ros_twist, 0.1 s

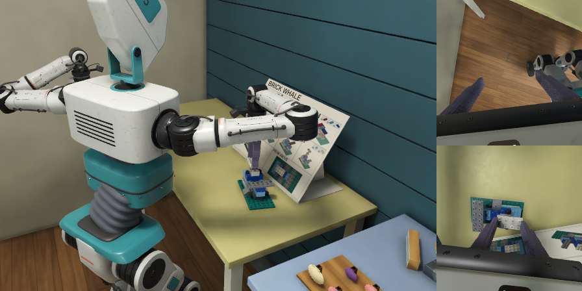R 422 -249 909, 1 2 -100, 73 68 2, 56. L 219 439 973, 0 0 -100, 0 -100 0, 128. Base. Camera -633 -813 1569, 74 50 -45, 57 -82 1

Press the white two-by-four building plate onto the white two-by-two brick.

right_twist: {linear: {x: 0.002, y: -0.011, z: -0.010}, angular: {x: -0.08, y: 0.01, z: 0.04}}
right_gripper: {position: 0.046}
left_twist: {linear: {x: 0.000, y: 0.000, z: 0.000}, angular: {x: 0.00, y: 0.00, z: 0.00}}
left_gripper: {position: 0.128}
cmd_vel: {linear: {x: 0.000, y: 0.000}, angular: {z: 0.00}}
